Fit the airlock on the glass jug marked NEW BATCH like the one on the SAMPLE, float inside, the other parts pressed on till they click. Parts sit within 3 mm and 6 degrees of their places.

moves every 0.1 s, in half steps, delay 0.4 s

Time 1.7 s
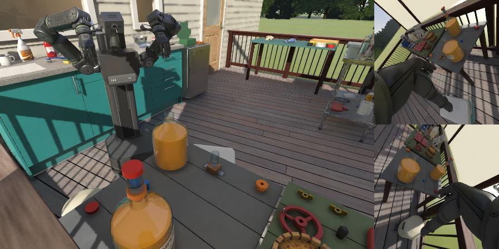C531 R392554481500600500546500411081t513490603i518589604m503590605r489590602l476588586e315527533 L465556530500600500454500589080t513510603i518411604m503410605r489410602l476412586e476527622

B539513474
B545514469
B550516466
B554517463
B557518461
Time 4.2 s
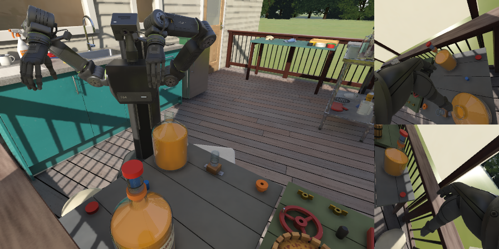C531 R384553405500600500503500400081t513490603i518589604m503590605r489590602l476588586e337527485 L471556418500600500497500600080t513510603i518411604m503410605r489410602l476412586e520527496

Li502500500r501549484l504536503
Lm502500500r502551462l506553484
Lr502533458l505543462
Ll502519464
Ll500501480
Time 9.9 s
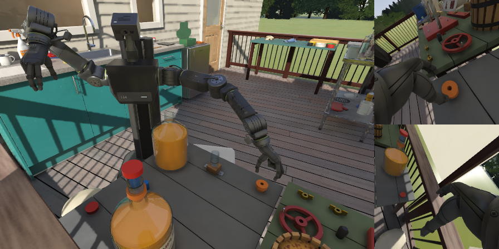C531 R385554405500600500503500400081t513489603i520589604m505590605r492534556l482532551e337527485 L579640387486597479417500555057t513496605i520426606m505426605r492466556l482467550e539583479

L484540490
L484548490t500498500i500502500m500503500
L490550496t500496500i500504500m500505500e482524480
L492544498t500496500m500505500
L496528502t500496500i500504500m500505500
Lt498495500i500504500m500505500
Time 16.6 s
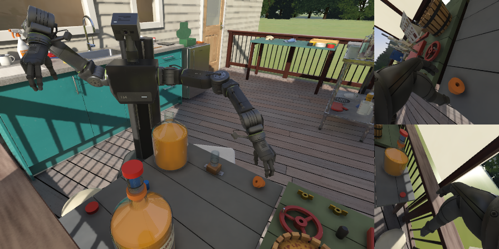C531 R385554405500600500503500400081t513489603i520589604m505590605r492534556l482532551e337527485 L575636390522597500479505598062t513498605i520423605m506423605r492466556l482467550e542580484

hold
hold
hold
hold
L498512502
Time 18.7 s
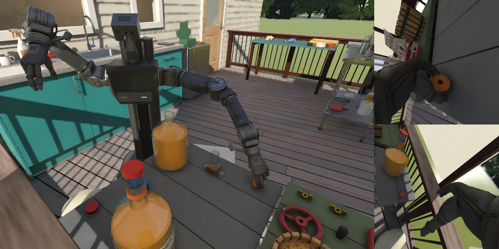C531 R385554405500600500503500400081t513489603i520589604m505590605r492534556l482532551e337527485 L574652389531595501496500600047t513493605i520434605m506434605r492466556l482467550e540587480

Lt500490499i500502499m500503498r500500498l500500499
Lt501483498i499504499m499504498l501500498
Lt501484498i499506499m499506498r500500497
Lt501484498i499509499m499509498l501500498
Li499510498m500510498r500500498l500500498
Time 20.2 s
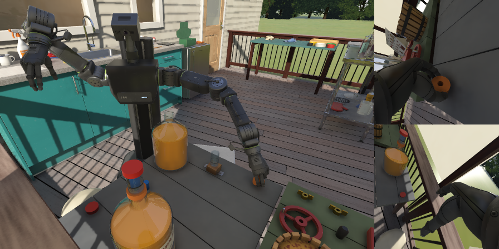C531 R385554404500600500503500400081t513489603i520589604m505590605r492534556l482532551e337527485 L574651389529596501493501600037t513490604i520440605m505440605r492466549l482466544e541586481

L502486506478468532500e512496514
L504486506478468532500r499499499l500499499e510494518
L502486506480470532500
L504486506480470532500
L502488504480470532500
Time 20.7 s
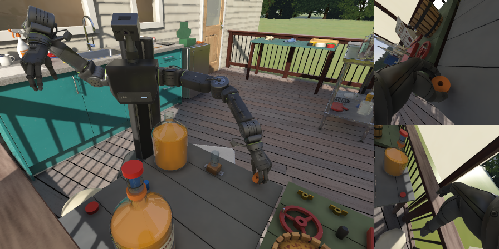C531 R385554405500600500503500400081t513489603i520589604m505590605r492534556l482532551e337527485 L574647390509599491471511595037t513490604i520439605m505439605r492465548l482466543e543586485

L502488506478470532500
L502490506478468532500
L502496508480468532500
L502502506480470534500
L502506506480470532500
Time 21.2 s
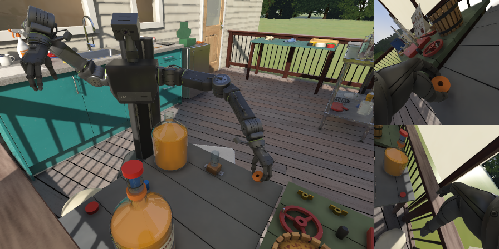C531 R385554405500600500503500400081t513489603i520589604m505590605r492534556l482532551e337526485 L574646390491597478451515586037t512490604i520439605m505439605r491465547l482465542e545586489

L500508506480470532500
L500510508480470532500
L500510508480470532500
L500510506480470532500
L500510506480472530500
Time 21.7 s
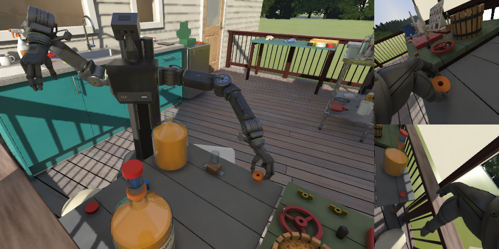C531 R385554405500600500503500400081t513489603i520589604m505590605r492534556l482532551e337527485 L575646390477589461430513570037t512490604i520439605m505439605r491465547l482465542e547587492

L498512504484476526500
L498514504486480520500
L498516504
L498520504
L498516504
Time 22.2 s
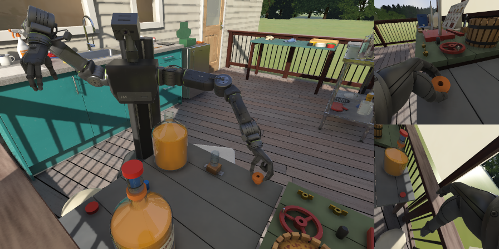C531 R385554405500600500503500400081t513489603i520589604m505590605r492534556l482532551e337527485 L575648390468576443415504553037t512490604i520439605m505439605r491465547l482465542e548588494

L498508502500498502500
hold
hold
hold
hold
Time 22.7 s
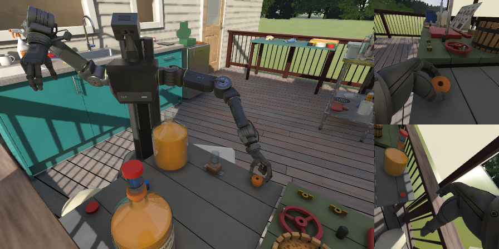C531 R385554405500600500503500400081t513489603i520589604m505590605r492534556l482532551e337527485 L575651391467571437411500546037t512490604i520439605m505439605r491465547l482465542e548591494

Lt501492499i499504499m500504499
Lt501500500i500501500m500501500
Lt500501500i500499500m500499500
Lt500501500i500498500m500498500
Lt500501500i500497500m500497500
Lt500502500i500497500m500497500
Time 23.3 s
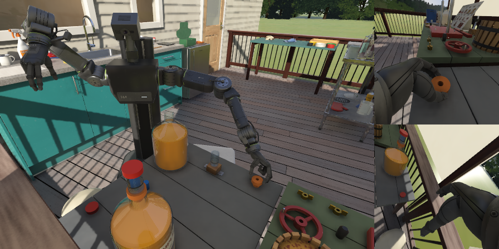C531 R385554405500600500503500400081t513489603i520589604m505590605r492534556l482532551e337527485 L575652390467571437411500546039t513491604i520439605m505439605r491465547l482465542e548591494

Lt500507500i500490500m500489500r500500502l500501503
Lt500508500i500488500m500488500r500501503
Lt500504500r500501506l501502505
Lt500499500l500501502
L496498502506502494500t500498500l501502503
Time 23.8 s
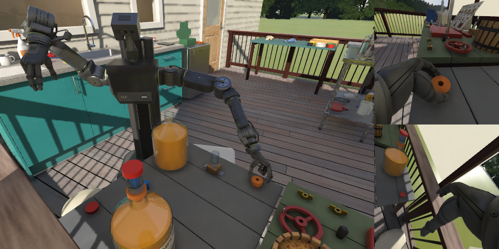C531 R385554405500600500503500400081t513489603i520589604m505590605r492534556l482532551e337527485 L575652390467571437411500546053t513496605i520431605m505431606r491465548l481465544e548591494

L496494500516508486500r500500502l501501502
L494492498528512478500r500500502
L492490498534516476500l500500501e490488474
L492490498538516474500r500500501l500500501e486486474
L492492500538516474500
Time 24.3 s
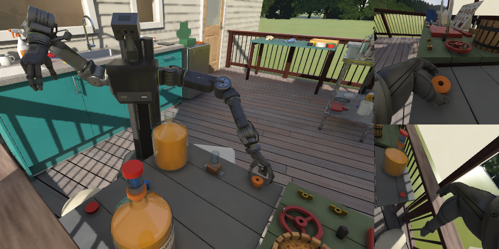C531 R385554405500600500503500400081t513489603i520589604m505590605r492534556l482532551e337527485 L575652390469575442412501548061t513498604i520424605m505424606r491466554l482468548e548590494

L492492498538516472500
L494494496538516472500
L494494494538516472500
L494496496538514472500
L494496496536514472500
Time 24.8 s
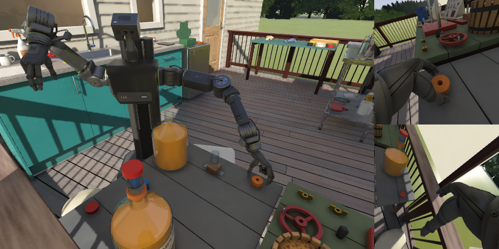C531 R385554405500600500503500400081t513489603i520589604m505590605r492534556l482532551e337527485 L574651390479592467418503558061t513498604i520424605m505424606r491466555l482468550e545587488

L494496496536516472500
L494496496530514478500
L494496498520508486500
hold
L498496502
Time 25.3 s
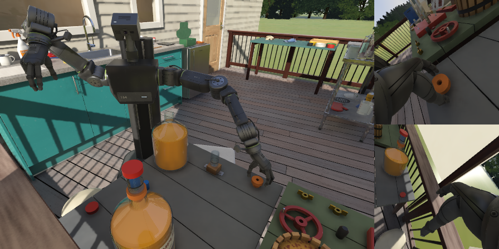C531 R385554405500600500503500400081t513489603i520589604m505590605r492534556l482532551e337527485 L574651390494599491425501566061t513498604i520424605m505424606r491466555l482468550e540585480

Lt500495500i500505500m500505500
hold
Lt500495500i500505500m500505500
Lt500495500i500505500m500505500
Lt500496500i500505500m500505500
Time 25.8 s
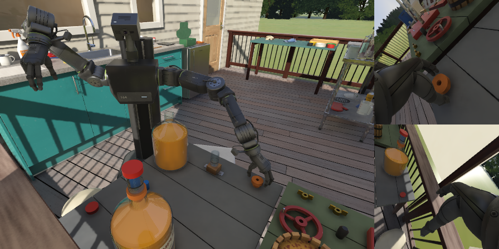C531 R385554405500600500503500400081t513489603i520589604m505590605r492534556l482532551e337527485 L574651390500600500427500569056t513495605i520427605m505426606r491466555l482468550e537585476

Lt500496500i500505500m500506500
Lt500496500i500505500m500506500
Lt500496500i500505500m500506500
Lt500501500i500502500m500501499
Lt500494500i499502500m500502499
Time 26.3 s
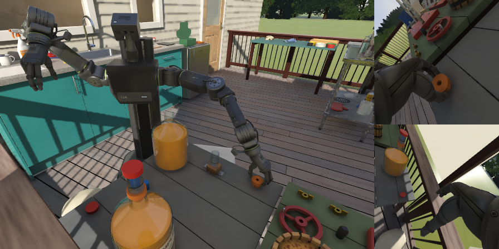C531 R385554405500600500503500400081t513489603i520589604m505590605r492534556l482532551e337527485 L574651390500600500427500569043t513490605i520433605m505433606r491466555l482468550e537585476

Lt501487498i499504499m500505498r500500498l500499498
Lt501483497i499506499m500507498l501500498
Li499507499r500500498l501500498
Lt501485498i499509499m500509498r500500498l501499498
Lr500500498l501500498
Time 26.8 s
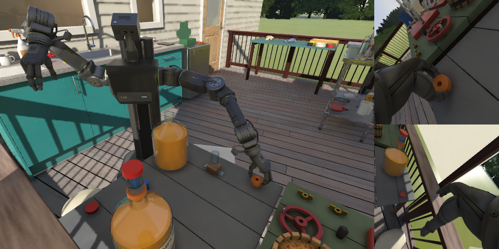C531 R385554405500600500503500400081t513489603i520589604m505590605r492534556l482532551e337527485 L574651390500600500427500569040t513488605i520436605m505436605r491466555l482467549e537585476

Lt500486498r500500498l500500498
hold
Lt500484497r500500498l500500498
hold
hold
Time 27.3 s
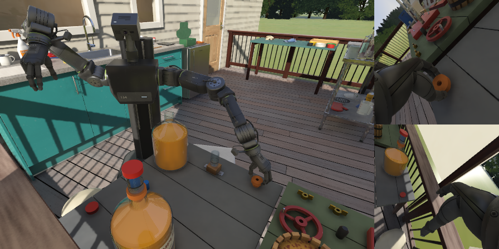C531 R385554405500600500503500400081t513489603i520589604m505590605r492534556l482532551e337527485 L574651390500600500427500569037t513487604i520437605m506437605r492466551l483467546e537585476

L498498504t502485497r500499498l500499499
L500500504
hold
hold
L498498502
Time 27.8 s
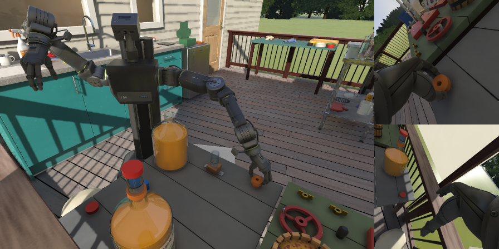C531 R385554405500600500503500400081t513489603i520589604m505590605r492534556l482532551e337527485 L574651390500600500427500569037t512487604i520437605m506437605r492465549l482467544e537585476

Lt500485498r500499499l500499499
hold
L498494502
L494474502500504500500
L486450500500508500500
L464422500500520500500
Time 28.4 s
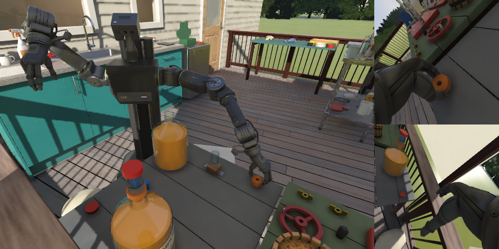C531 R385554405500600500503500400081t513489603i520589604m505590605r492534556l482532551e337527485 L574651390500600500427500569037t512487604i520437605m506438605r492464547l482465543e537585476

L438404497500532500500
L414394499500540500500e522450536
L400392499500544500500e516448534
L392396503500546500500
L390398505500548500500
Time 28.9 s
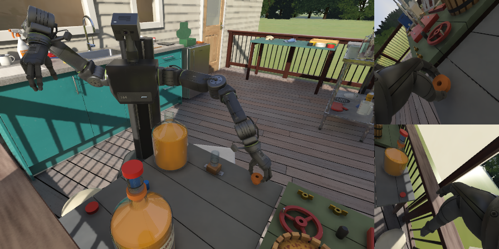C531 R385554404500600500503500400081t513489603i520589604m505590605r492534556l482532551e337527485 L571643390500600500432500573037t512487604i520437605m506438605r492464547l482465542e540581480

L388400509500548500500
L386402513500548500500
L384406517500548500500
L382408521502548502500e496466508
L382410527502548502500
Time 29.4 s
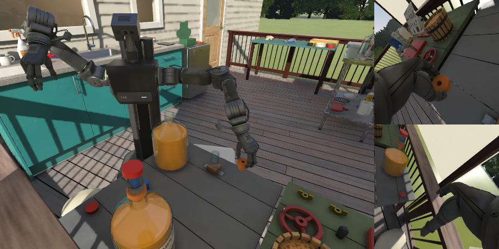C531 R385554405500600500503500400081t513489603i520589604m505590605r492534556l482532551e337527485 L551622389500600500458500591037t512487604i520437605m506438605r492464547l482465542e543572487

L382410533502546502500t502484497m499507498
L382414541500546500500
L383418549500546500500
L385422557500548500500
L387428567502548502500
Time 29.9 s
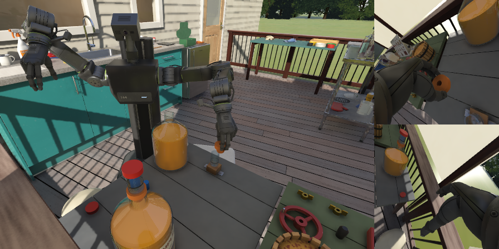C531 R385554405500600500503500400081t513489603i520589604m505590605r492534556l482532551e337527485 L525602394500600500493500600037t512487604i520437605m505437605r492464547l482465542e543566490

L391436579502548502500e500478514
L397444591502548502500e504482520
L407454603502546500500e510488528
L421466607502544500500e514498530
L441478597502536500500e514504528
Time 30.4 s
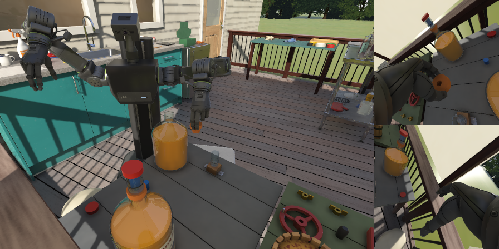C531 R385554405500600500503500400081t513489603i520589604m505590605r492534556l482532551e337527485 L505588403501600499522500598037t513487604i520437606m505437605r492464547l482465542e543562492

L459488578502528502500e512506524
L475494550502518502500
hold
L494498512t500485498i500507499
L496498508
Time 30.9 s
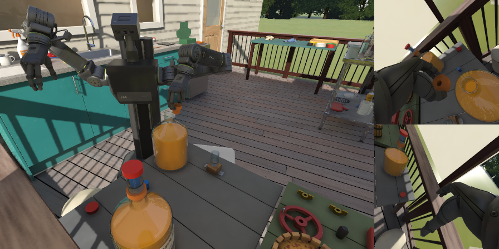C531 R385554405500600500503500400081t513489603i520589604m505590605r492534556l482532551e337527485 L489580423501600499550500587037t513487604i520437606m505437605r492464547l482465542e546561498

hold
hold
hold
hold
L486506506500502502500
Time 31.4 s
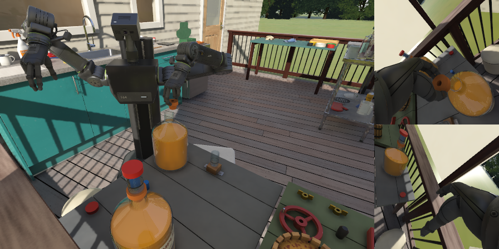C531 R385554404500600500503500400081t513489603i520589604m505590605r492534556l482532551e337527485 L486580427500600500555500584037t512487605i520437606m505437605r492464547l482465542e546561499

L474514510498502504500
L472524512
L480532510498500504500
L488534506
L496534504
L498532502
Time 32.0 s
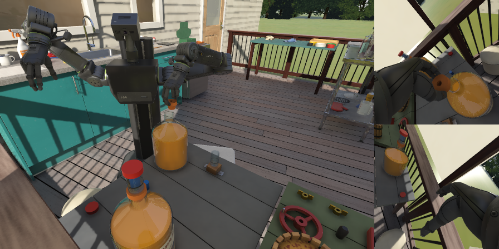C531 R385554405500600500503500400081t513489603i520589604m505590605r492534556l482532551e337527485 L484581428499600500555501583037t512487605i520437606m505437605r492464547l482465542e546562499

L498530502
L498520502
hold
hold
hold
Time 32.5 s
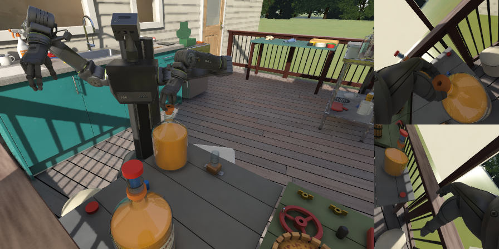C531 R385554405500600500503500400081t513489603i520589604m505590605r492534556l482532551e337527485 L482588429497600499555502583038t512488605i520437606m505437605r492464547l482465542e547565500

L498510502t503478495i499510497m500509498l500500501
L498522502t505464488i498517495m500516495r500500501
L498532502t507453479i497524492m500522492
L498538502r499500500
L498536500t506454479m500523490
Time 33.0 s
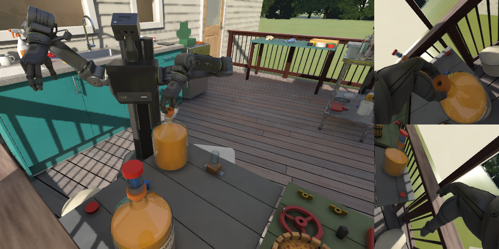C531 R385554405500600500503500400081t513489603i520589604m505590605r492534556l482532551e337527485 L482590429497600499555502583038t512488605i520437605m505437605r492464547l482465543e548565500

hold
Lm499523491l500500499
hold
hold
hold
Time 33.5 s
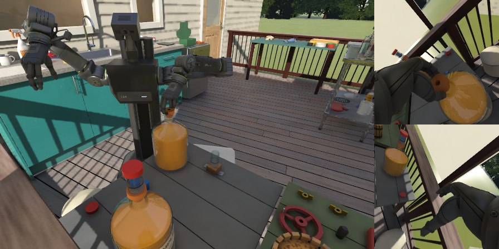C531 R385554405500600500503500400081t513489603i520589604m505590605r492534556l482532551e337527485 L482592429497600498555503583036t510487604i520438604m506438604r491464548l481465543e548566500

L500518500t507459485i499519495m501518494r500499499
L500508500t506467490i499515497m502514496
L500502500t505476495i499510499m502510499l500499500
L500498502t504483498i499507500m501507500
L498494502t503486499i499505500m500505500l501500500
L498492504t502488499i499504500
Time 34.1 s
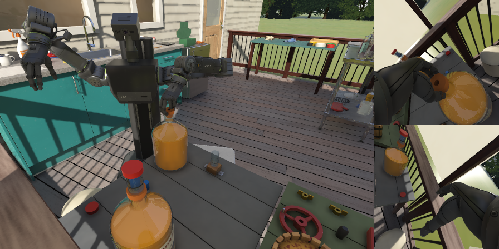C531 R385554405500600500503500400081t513489603i520589604m505590605r492534556l482532551e337527485 L482592429497600498555503583037t509488604i520438604m504439603r491464547l481465542e548566500

L498490504t502490499m500504499
R498498504 L498488504t502491499i500503499l500500501
Lt502492499m501503499r500501501
Lt501493499i500503499r500501502l501501502
Lt501494499
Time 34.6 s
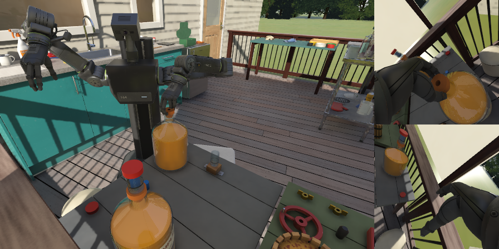C531 R385554404500600500503500400081t513489603i520589604m505590605r492534556l482532551e337527485 L482592429497600499555502583039t510489605i520437606m505438605r491463547l482465542e548566500

Li500503500r500501502l501501502
Lt501494500i500502500
Lr500501501
L498494502t500497500i500501500m500502500
L498492502t500500499i500500499m500501500r500499499l500500499
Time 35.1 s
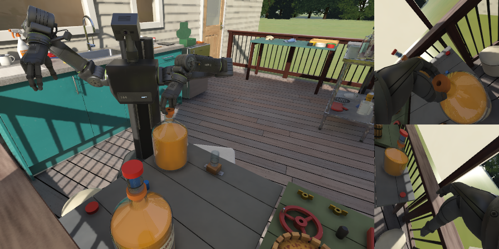C531 R385554405500600500503500400081t513489603i520589604m505590605r492534556l482532551e337527485 L482591429497600499555502583040t511489604i521436605m505437605r491465550l482466545e548566500

L498480502t500501500i500499500m500499500r500499499
L498462504t500502500i500498500m500498500e492480496
L508454500500498500500t500501500i500499500m500499499
L528458494500494500500t501503500i500495500m500495500r500500501l500500501
L554474485500488500500t501501500m500495500r500501504l500500503
L582490475500482498500t502500500i499496500
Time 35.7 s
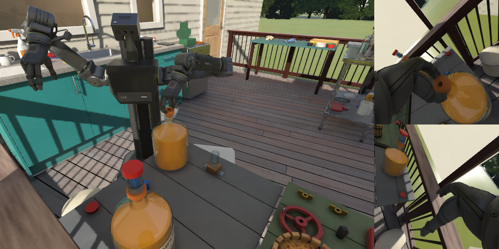C531 R385554405500600500503500400081t513489603i520589604m505590605r492534556l482532551e337527485 L482588429497600499555502583043t511491604i521435605m505436605r491465549l482466544e547565499

L600512471500476498500m500498500r500500503l500500501
L608534469500474498500r500500502l500500501
L608556469502472498500l500500501
L604572471502472498500
L598584473500472498500r500500501l501500501
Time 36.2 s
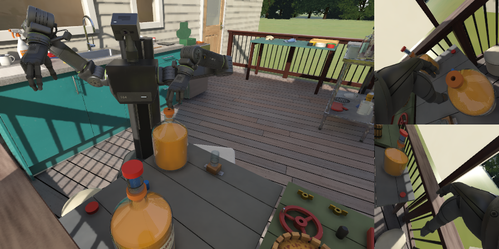C531 R385554405500600500503500400081t513489603i520589604m505590605r492534556l482532551e337527485 L494583425498600499548502588049t512492604i520430605m505430605r491465553l481466547e548565502

L590590475500472498500l501500501
L586596475500472496500e508526518
L582598477500474496500r500501501l500500501
L580598477500474496500
L576596479500474498500
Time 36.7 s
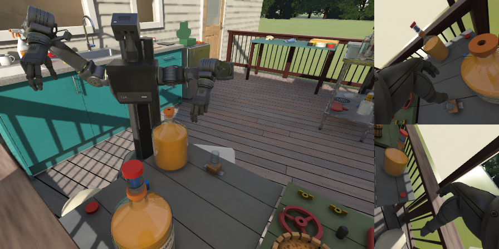C531 R385554405500600500503500400081t513489603i520589604m505590605r492534556l482532551e337527485 L516600418498600500528501596049t513492604i520430605m505430605r491465555l482466548e552574507

L566584481500476498500
L554568487498480498500
L536546490
L518524496
hold
